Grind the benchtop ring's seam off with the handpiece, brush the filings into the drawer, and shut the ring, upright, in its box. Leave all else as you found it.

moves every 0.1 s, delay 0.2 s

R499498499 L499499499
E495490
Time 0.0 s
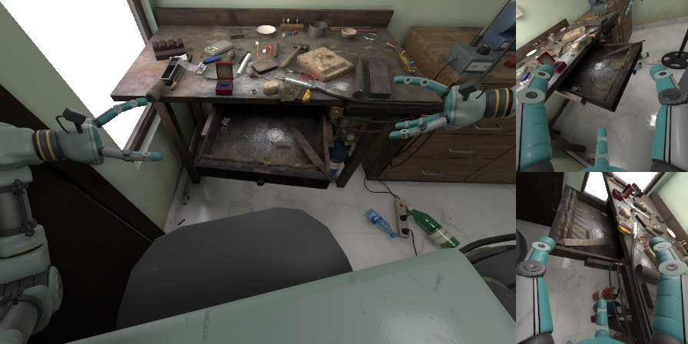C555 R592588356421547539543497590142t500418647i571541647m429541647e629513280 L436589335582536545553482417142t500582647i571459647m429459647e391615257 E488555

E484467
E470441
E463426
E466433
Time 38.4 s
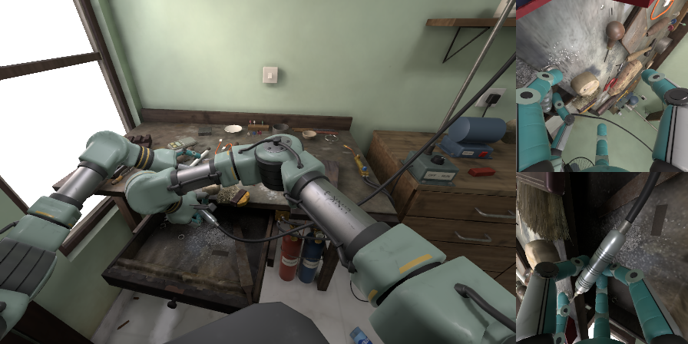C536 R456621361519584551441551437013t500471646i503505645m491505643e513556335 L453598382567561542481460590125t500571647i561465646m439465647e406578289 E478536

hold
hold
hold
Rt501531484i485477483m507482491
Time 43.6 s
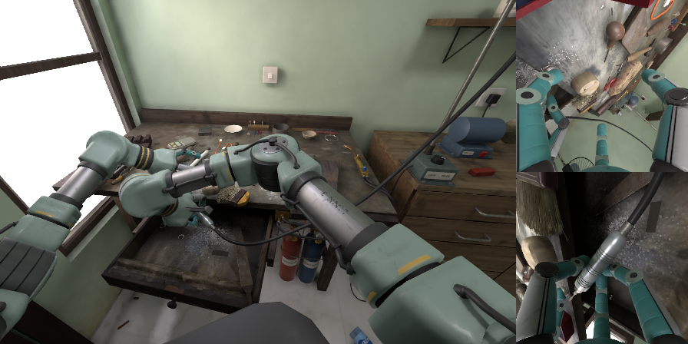C536 R454621358519584551441551438014t500471646i503505645m491504643e511556334 L453598382567561542481460590125t500571647i561465647m439465647e406578289 E478536

hold
hold
hold
hold
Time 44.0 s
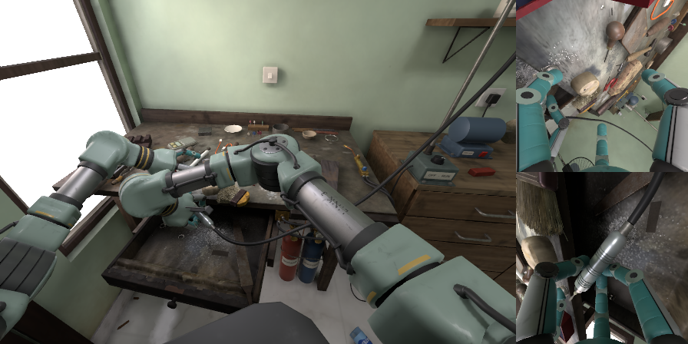C536 R454621358519584551441551438014t500471646i503505645m491504643e511556334 L453598382567561542481460590125t500571647i561465647m439465647e406578289 E478536

hold
hold
hold
hold
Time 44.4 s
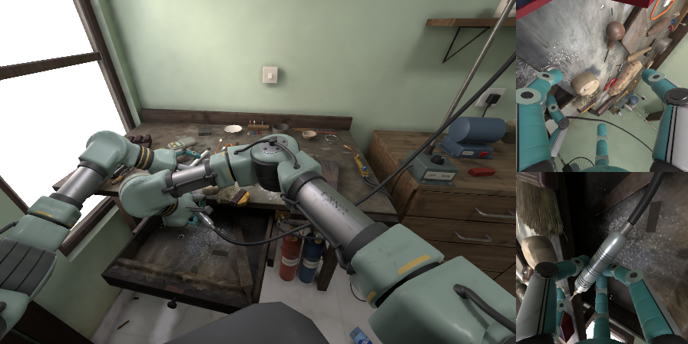C536 R454621358519584551441551438014t500471646i503505645m491504643e511556334 L453598382567561542481460590125t500571647i561465647m439465647e406578289 E478536

hold
hold
hold
hold
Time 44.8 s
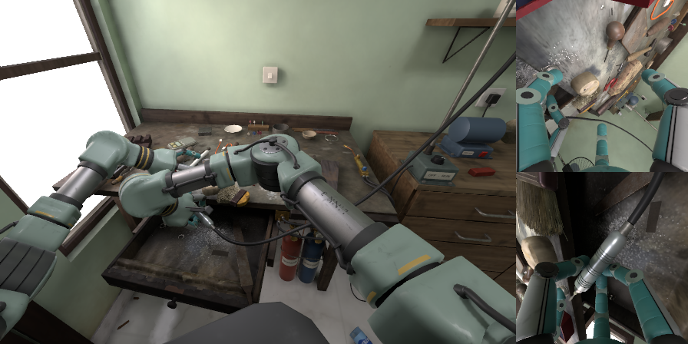C536 R454621358519584551441551438014t500471646i503505645m491504643e511556334 L453598382567561542481460590125t500571647i561465647m439465647e406578289 E478536

hold
hold
hold
hold
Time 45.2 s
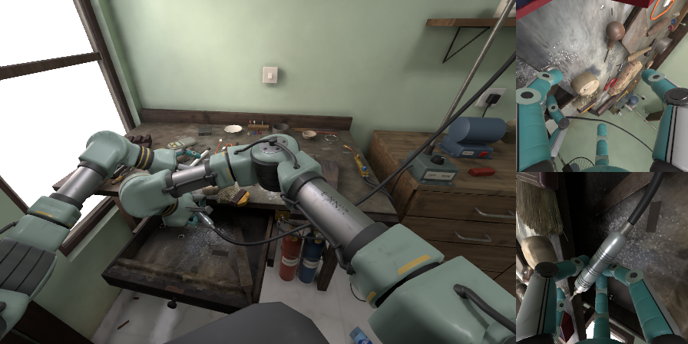C536 R454621358519584551441551438014t500471646i503505645m491504643e511556334 L453598382567561542481460590125t500571647i561465647m439465647e406578289 E478536

R502499501
R504499502
R505499503
R504499503 Li512494497
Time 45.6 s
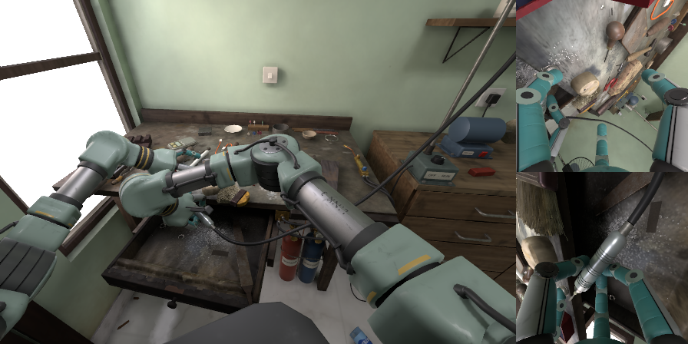C536 R454621359519584551441551438014t500471646i503505645m491504643e511556334 L453598382567561542481460590125t500571647i561465647m439465647e406578289 E478536

R503499503
R502498502
R502498501 Li511494496
hold
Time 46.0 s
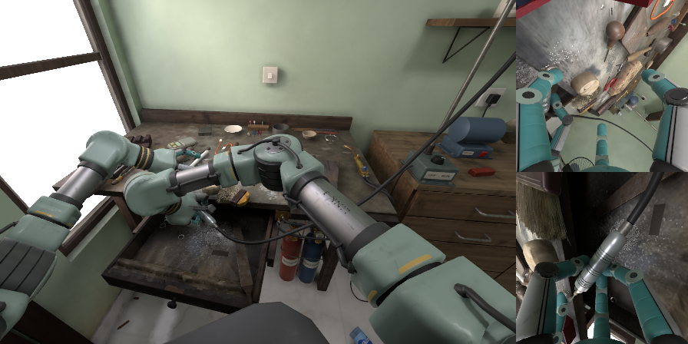C536 R455622360519584551441551438014t500471646i503505645m491505643e512556335 L453598382567561542481460590125t500571647i562465647m439465647e406578289 E478536

R501498500
R501498500
hold
R501498500
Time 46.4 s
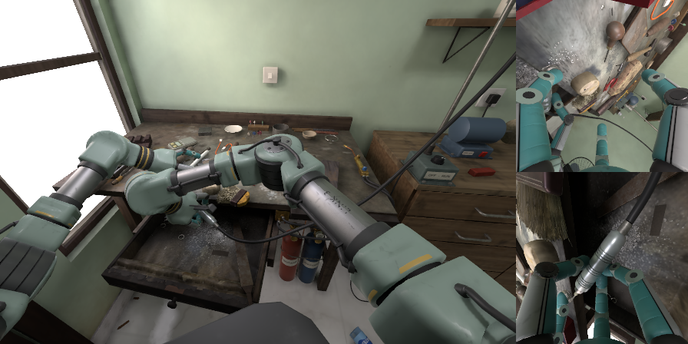C536 R456621360519584551441551437013t500471646i503505645m491505643e513556335 L453598382567561542481460590125t500571647i561465647m439465647e406577289 E478536

hold
Rt501530484m508481490 Li511493495
R501499500
hold
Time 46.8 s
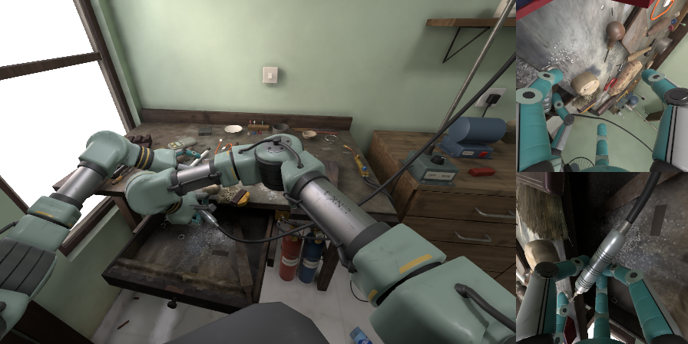C536 R456621360519584551441551437013t500471646i503505645m491505643e513556335 L453598382567561542481460590125t500571647i561465647m439465647e406577289 E478536

hold
hold
hold
hold
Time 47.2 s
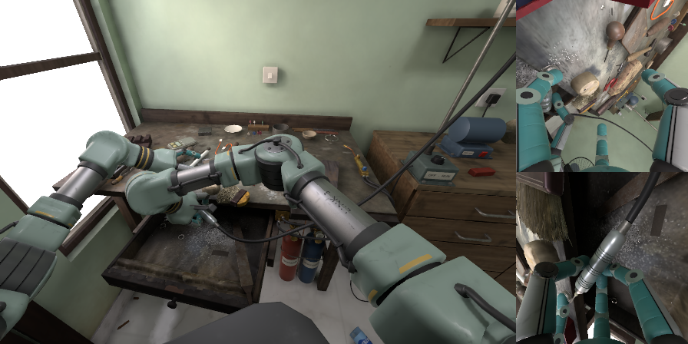C536 R456622360519584551441551437013t500471646i503505645m491505643e513556335 L453598382567561542481460590125t500571647i561465646m439465647e406578289 E478536

R501498500
hold
hold
hold
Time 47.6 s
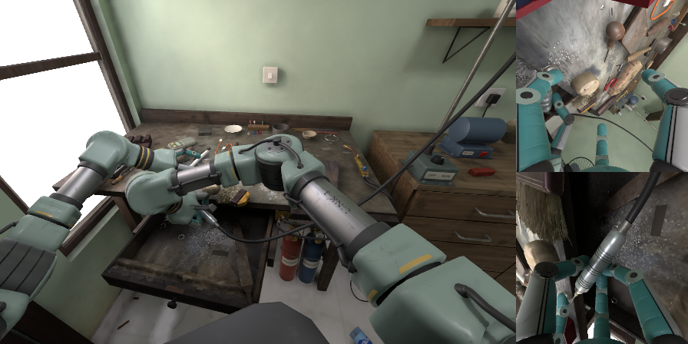C536 R456622361519584551441551437013t500471646i503505645m491505643e513556335 L453598382567561542481460590125t500571647i561465646m439465647e406578289 E478536

hold
hold
hold
hold
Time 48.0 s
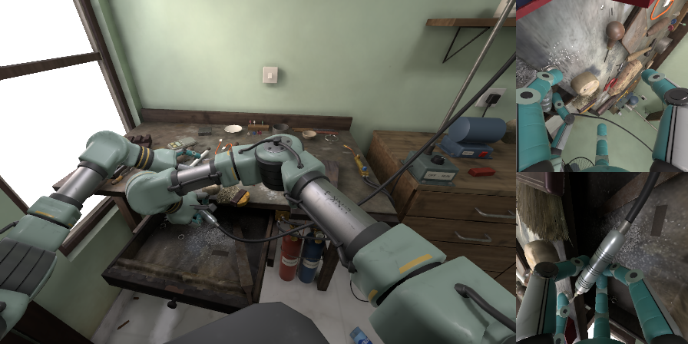C536 R456622361519584551441551437013t500471646i503505645m491505643e513556335 L453598382567561542481460590125t500571647i561465646m439465647e406578289 E478536

hold
Li512493496
hold
hold
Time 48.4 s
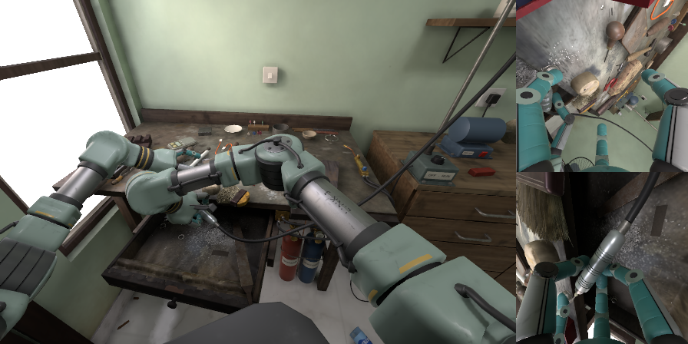C536 R456621361519584551441551437013t500471646i503505645m491505643e513556335 L453598382567561542481460590125t500571647i561465646m439465647e406578289 E478536

hold
hold
hold
hold
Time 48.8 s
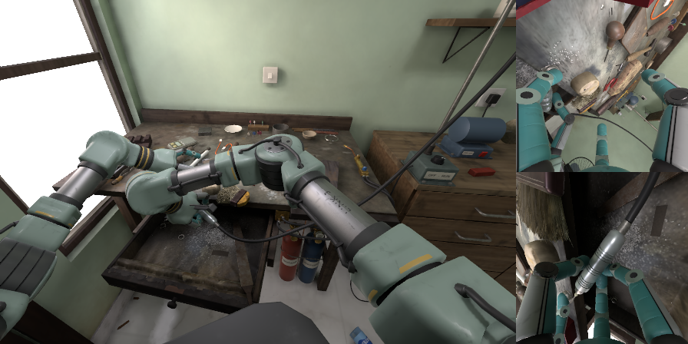C536 R456621361519584551441551437013t500471646i503505645m491505643e513556335 L453598382567561542481460590125t500571647i561465646m439465647e406578289 E478536

hold
Li511493497
hold
hold
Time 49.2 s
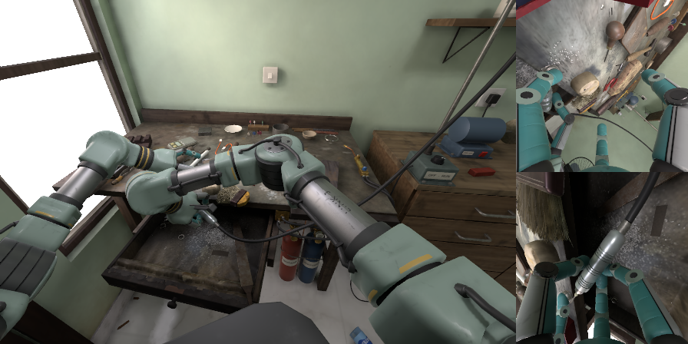C536 R456622361519584551441551437013t500471646i503505645m491505643e513556335 L453598382567561542481460590125t500571647i561465647m439465647e406578289 E478536

hold
hold
hold
hold
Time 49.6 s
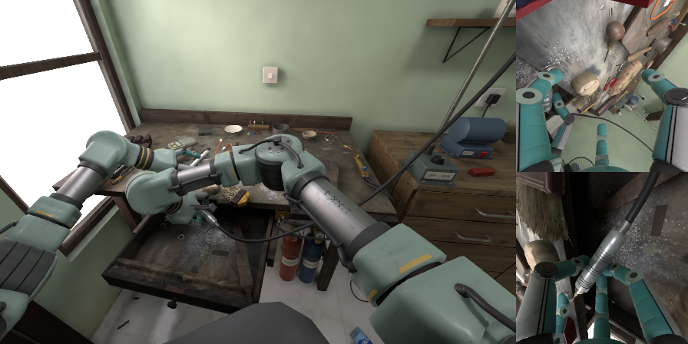C536 R456622361519584551441551437013t500471646i503505645m491505643e513556335 L453598382567561542481460590125t500571647i561465647m439465647e406577289 E478536

Li511494496
hold
hold
hold
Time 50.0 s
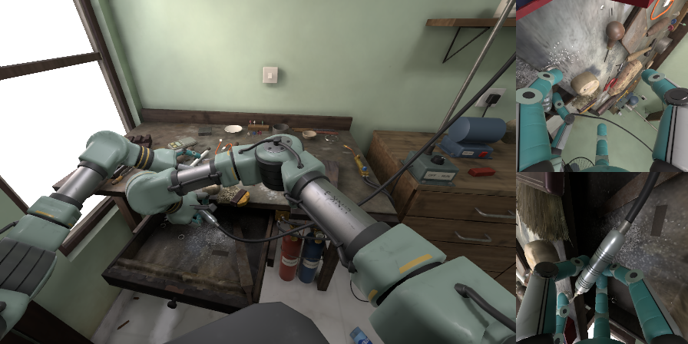C536 R456622361519584551441551437013t500471646i503505645m491505643e513556335 L453598382567561542481460590125t500571647i561465647m439465647e406577289 E478536

Li511494495
hold
hold
hold
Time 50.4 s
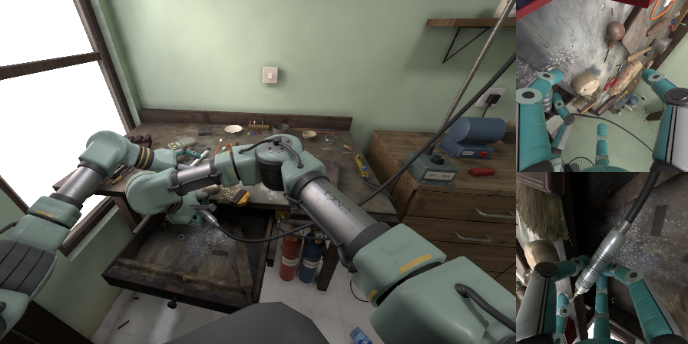C536 R456622361519584551441551437013t500471646i503505645m491505643e513556335 L453598382567561542481460590125t500571647i561465647m439465647e406578289 E478536

hold
Li511493496
hold
hold
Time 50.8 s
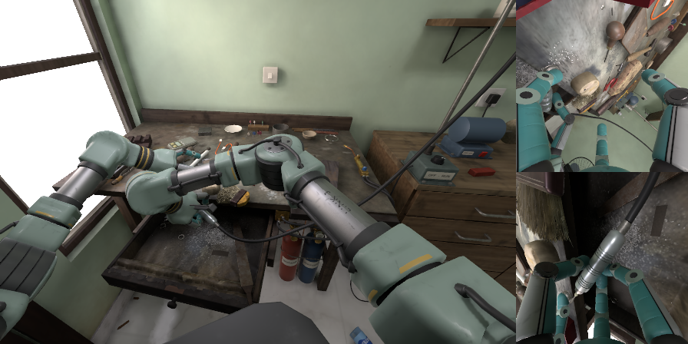C536 R456622361519584551441551437013t500471646i503505645m491505643e513556335 L453598382567561542481460590125t500571647i561465646m439465647e406578289 E478536

hold
hold
hold
hold
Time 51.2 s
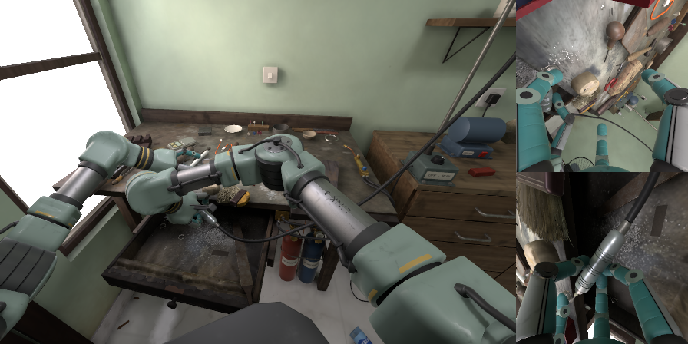C536 R456622361519584551441551437013t500471646i503505645m491505643e513556335 L453598382567561542481460590125t500571647i561465646m439465647e406578289 E478536

Li512493497
hold
hold
hold
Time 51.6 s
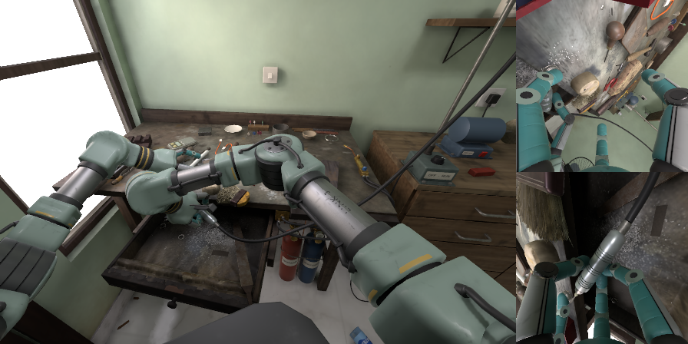C536 R456621361519584551441551437013t500471646i503505645m491505643e513556335 L453598382567561542481460590125t500571647i561465647m439465647e406578289 E478536

Li511493496
R500498498
R498498496
R497498494
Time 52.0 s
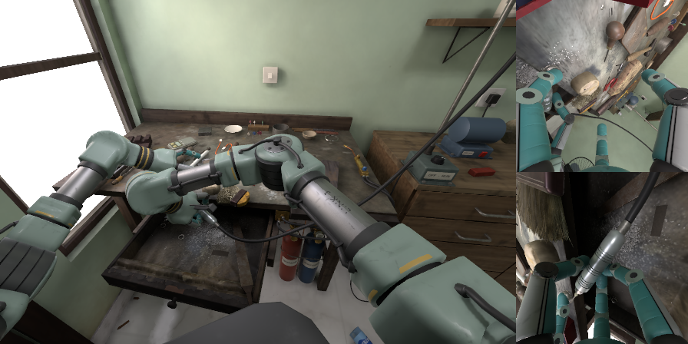C536 R456621361519584551441551437013t500471646i503505645m491505643e513556335 L453598382567561542481460590125t500571647i561465647m439465647e406578289 E478536

R496499493
R496499494
hold
R499498498
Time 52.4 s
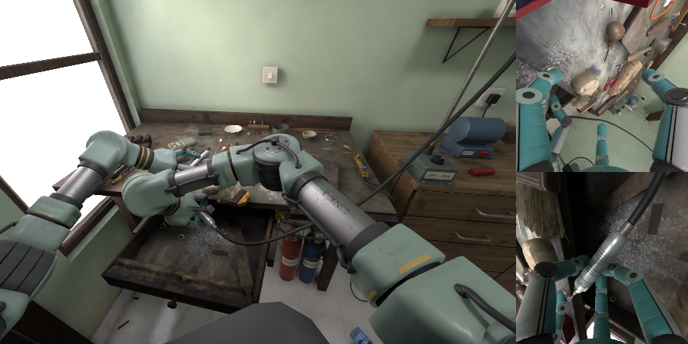C536 R455622359519584551441551438014t500471646i502505645m491504643e512556334 L453598382567561542481460590125t500571647i561465647m439465647e406577289 E478536

Li510494495
hold
hold
hold
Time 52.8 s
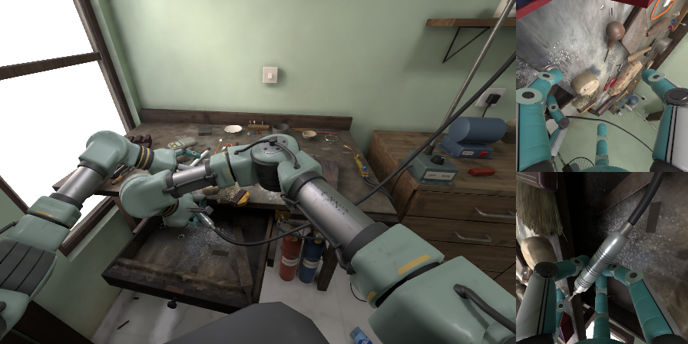C536 R454621358519584551441551438014t500471646i502505645m491504643e511556334 L453598382567561542481460590125t500571647i561465646m439465647e406578289 E478536

hold
hold
Li511493497
hold
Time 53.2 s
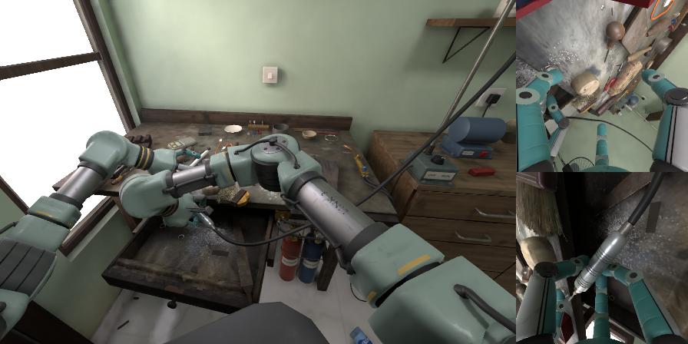C536 R454621358519584551441551438014t500471646i502505645m491504643e511556334 L453598382567561542481460590125t500571647i561465646m439465647e406578289 E478536

hold
hold
hold
hold
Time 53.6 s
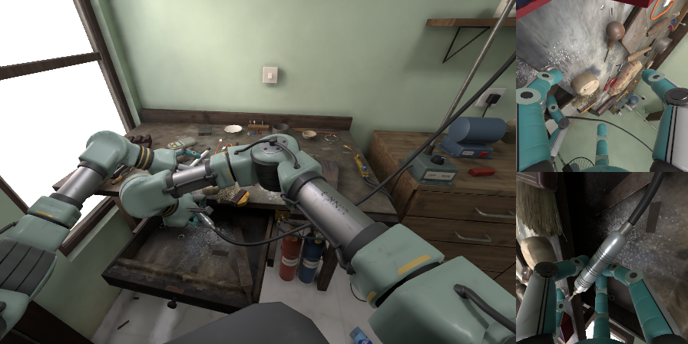C536 R454621358519584551441551438014t500471646i502505645m491504643e511556334 L453598382567561542481460590125t500571647i561465647m439465647e406578289 E478536

hold
hold
hold
Li511494497
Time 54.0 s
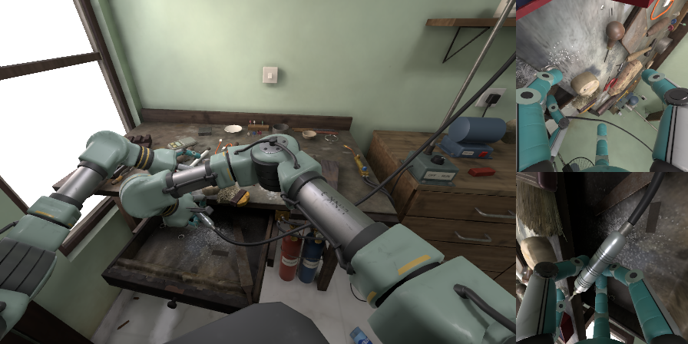C536 R454621358519584551441551438014t500471646i502505645m491504643e511556334 L453598382567561542481460590125t500571647i561465647m439465647e406577289 E478536

hold
hold
hold
hold
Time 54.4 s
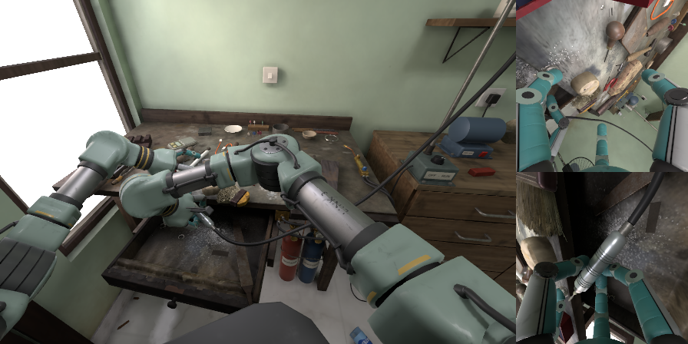C536 R454621358519584551441551438014t500471646i502505645m491504643e511556334 L453598382567561542481460590125t500571647i561465647m439465647e406577289 E478536

Li510494496
hold
hold
hold
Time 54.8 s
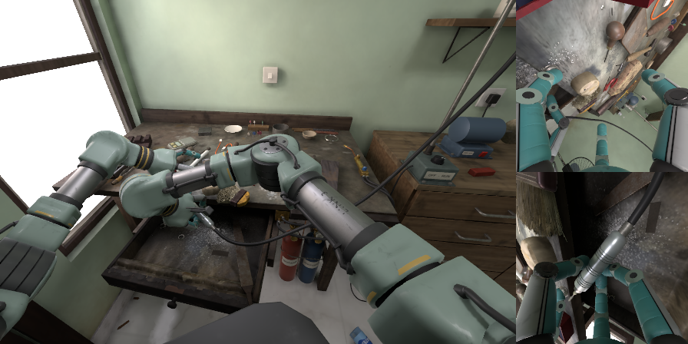C536 R454621358519584551441551438014t500471646i502505645m491504643e511556334 L453598382567561542481460590125t500571647i561465647m439465647e406577289 E478536

hold
hold
hold
hold
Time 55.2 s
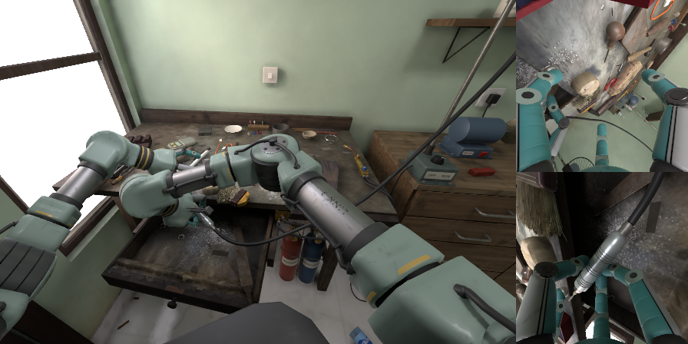C536 R454621358519584551441551438014t500471646i502505645m491504643e511556334 L453598382567561542481460590125t500571647i561465647m439465647e406577289 E478536

R500498498
R500499492
R502498485499500500500
R511493479497498501500
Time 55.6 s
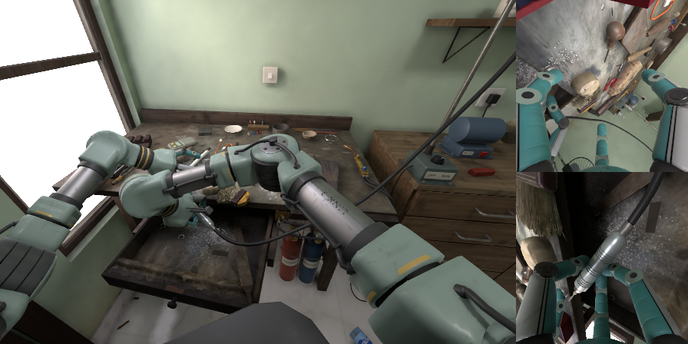C536 R454621358519584551441551438014t500471646i502505645m491504643e511556334 L453598382567562542481460590125t500571647i561465647m439465647e406577289 E478536

R524485476494496502500
R537477477491494503500 Li511494496
R546472480488493503500
R550469492488493503500e561485515
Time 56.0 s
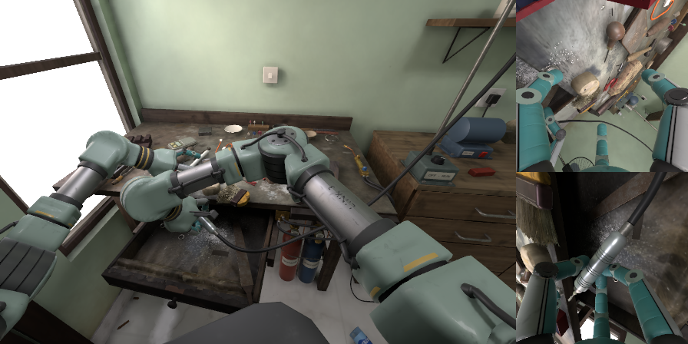C536 R459619351516586548442547434014t500471646i502505645m491504643e515552335 L453598382567561542481460590125t500571647i561465647m439465647e406577289 E478536

R550469506489495502500e564491512
R546470523491497501500
R541473535493498501500
R536474543494499501500
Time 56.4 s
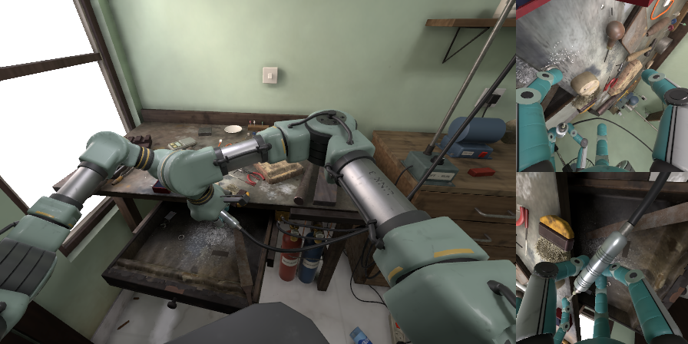C536 R476609349509593536446535423014t500471646i502505645m491504643e536546341 L453598382567561542481460590125t500571647i561465647m439465647e406578289 E478536

R532477547494500501500
R521483552491500501500 L499502498
R508489556488499502500 L499501497
R496496553486498502500 L499501496
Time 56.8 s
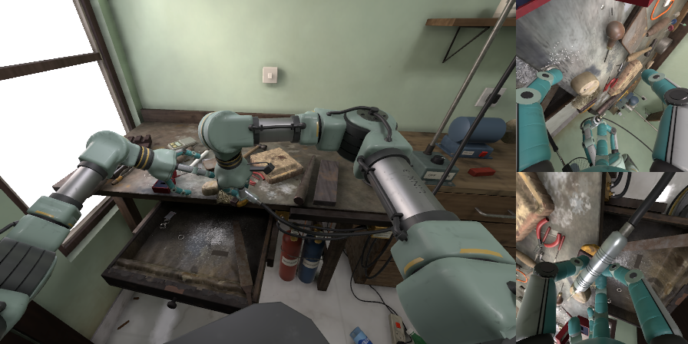C536 R489600364507596528447528420014t500471646i502505645m490504643e553545342 L453598382567562542481460590125t500571647i561465647m439465647e406577289 E478536

R490501546487498503500 L499502494i508494497
R487506538488499503500 L499501494
R489516529491499502500 L501499495i506495498
R492523519494499501500 L502497498
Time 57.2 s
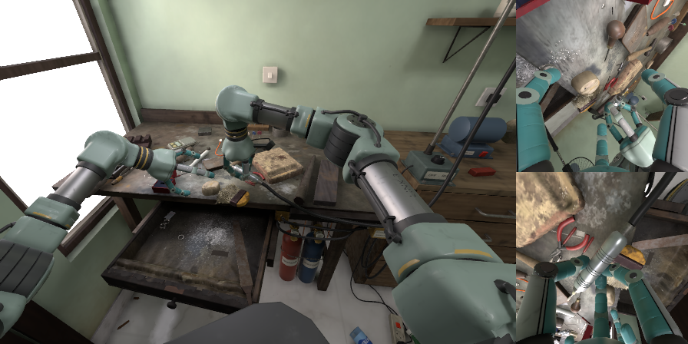C536 R488599383504599511448511416014t500471646i502505645m490504643e549549342 L453598381567562542481460590127t500571647i564464646m439465647e405578288 E478536

R496525509 L503494500i505496498
R498521503500500500500 L502491500500499500500i503498499
R500514499 L500489497500495500500i501499500
R500509498t501521492i489486490m508491494 L497489493500490500500i496503502
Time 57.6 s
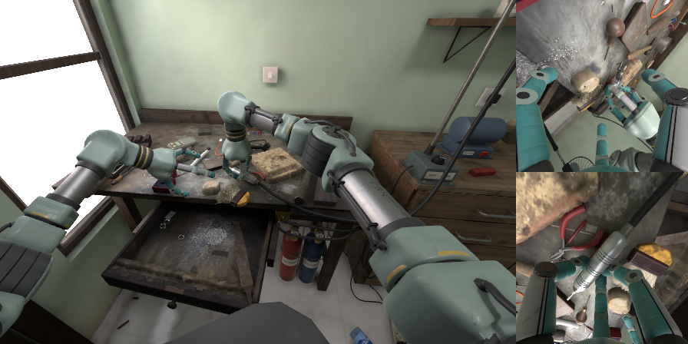C536 R486608390502600503448504414014t500471646i502505645m490504643e538554341 L454597381567562541481461590130t500571647i568460644m439465647e405578288 E478536

R500504498t500505498i498496498m502497498 L493493489500484500500i494504502
Rt500499500i501500500m499500500 L492497487500480500500i494504502
R500499498t500497500i502500500m498500500 L491499486501478499500
Rt500497500i503501500m497501500 L492501487501478499500
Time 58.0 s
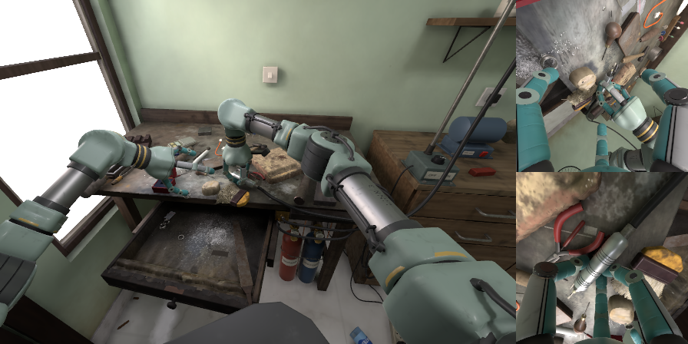C536 R486612390502600503448504415016t500470646i502506646m489505644e538557341 L452594379560562550468461586127t500571647i564463646m439465647e400578285 E478536

Rt500496500i507502500m494503500 L493508490500478500500
Rt500491500i521508500m484510501 L495513494500480500500
Ri528511499m486509502 L496513498500483500500
Rt500492500i528511498m490507502 L497510499500488500500
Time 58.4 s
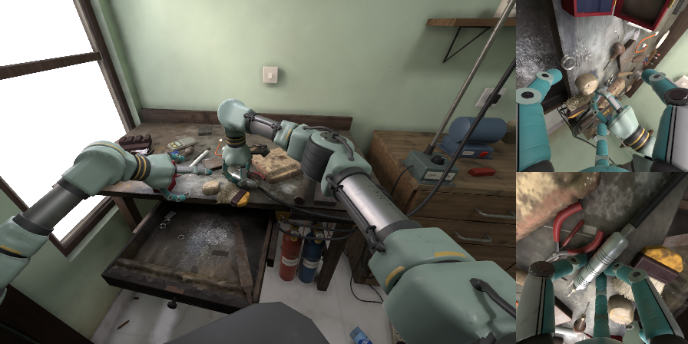C536 R485612390502600503448504415028t500465646i509509646m483508644e538558341 L448597375542562567443460572126t500571647i562464647m439465647e392582277 E478536

Rt500493501i512505500 L499505500
Rt500494501i501501501 L501501499500498500500
Rt500494501i495498502m499501501 L501499499
Rt500495501
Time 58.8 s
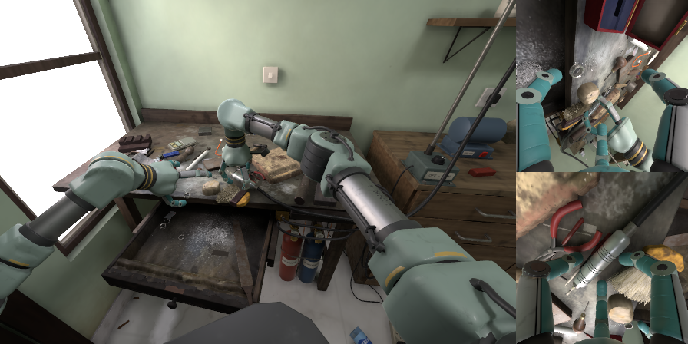C536 R485612390502600503448504414056t500460646i532518645m473515646e538558341 L447600376535562571436461566126t500571647i562464647m439465647e392584276 E478536

hold
hold
hold
L502498499
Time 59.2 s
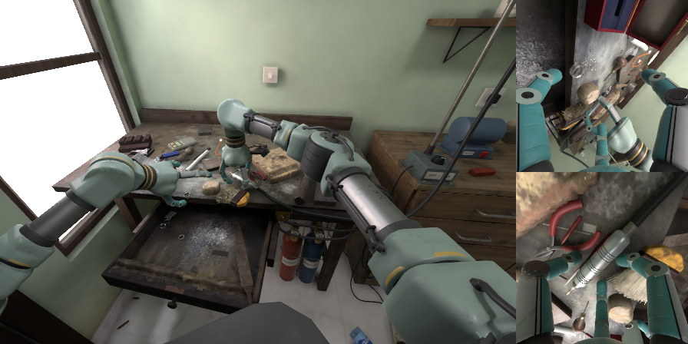C536 R485612390502600504449504414054t500458646i528516646m473515647e538558341 L447600376535561571436461566126t500571647i562464647m439465647e392584277 E478536

Rm500501500
Rt500497501
hold
hold
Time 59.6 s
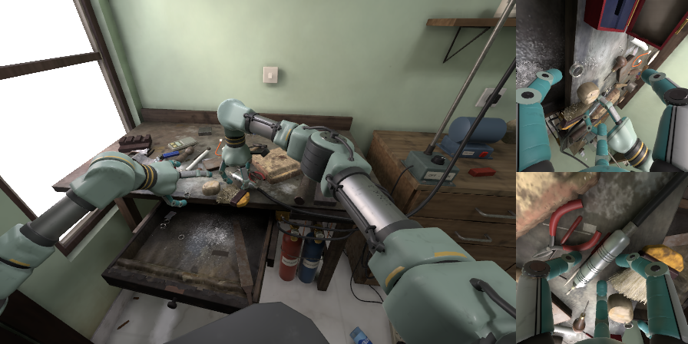C536 R485612390502600503449504414054t500458646i528516646m473516647e538558341 L448600376535562571436461566126t500571647i562464647m439465647e392584277 E478536

R503493499
R503485499
R503475499
R502467499t500504500i497498500m504497500
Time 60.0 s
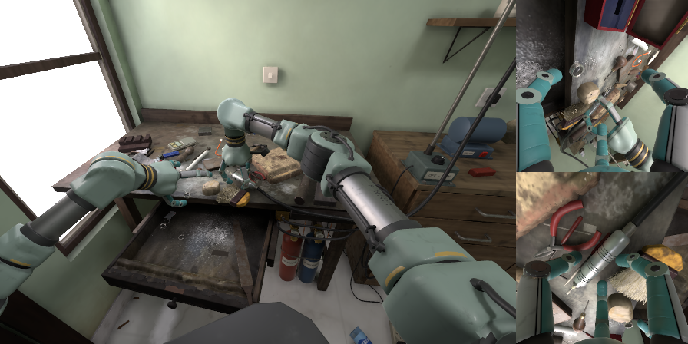C536 R485611390502600504448504414054t500458647i528516646m473516647e538557341 L448600375535562571436461566126t500571647i562464647m439465647e392584277 E478536

R509459499500500499500t500513499i496498500
R520454500500499496500t500513499i496498500m504497500
R542461503501497493500t500513499i496498500m504498500
R561473505501496489500t500502499i497498499m504498499
